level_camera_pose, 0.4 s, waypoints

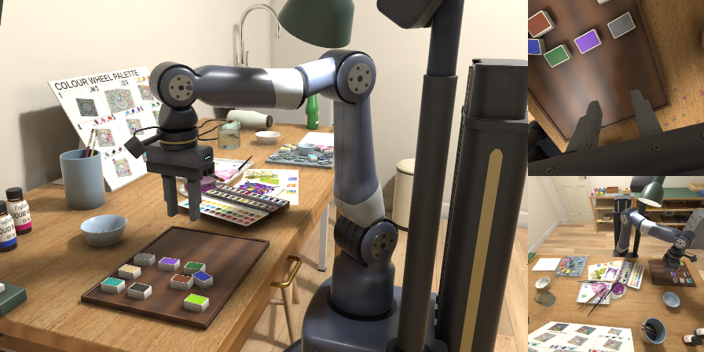R -145 321 765, 1 100 1, -90 0 44, 37. Base. Camera 402, 0 32 95, 100 1 0
R464580441501600501410500544037 B500500500

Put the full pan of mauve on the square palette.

R460586424501600501405500531037
